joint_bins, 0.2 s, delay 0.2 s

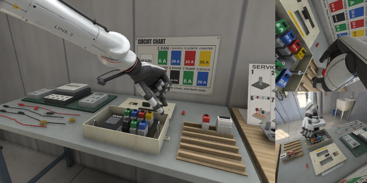R joints 14 3 112 -39 22 -12, 652 -216 950, 10 -56 -82, 99 15 2, 33, tips 21 28 176, 22 104 178, 9 61 104, -14 57 89, -31 56 80. Torso joints 372. Base. Camera 108 -402 1189, 84 46 -30, 47 -88 -1

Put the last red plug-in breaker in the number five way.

139 149 100 166 133 81 62 128 128 128 128 128 128 128 128 129 128 128 129 128 128 130 128 128 128 128
